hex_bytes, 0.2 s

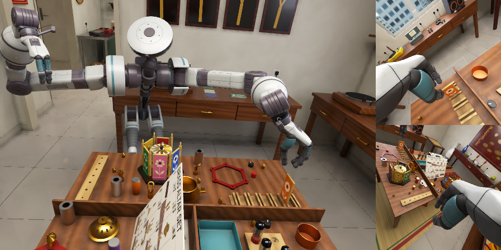R -584 321 998, 0 100 0, 58 0 -81, 24, tips 21 35 153, 30 80 155, 6 81 154. L 442 507 766, -2 100 0, -100 -2 5, 20, tips 21 -38 153, 30 -78 154, 6 -79 154. Base. Camera 1475, 4 44 90, 100 -8 0

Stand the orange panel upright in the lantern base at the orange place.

800800800800800800CB780080080080080080080080080081D74E94B8077FE726D57800800800800800800800800800800800800
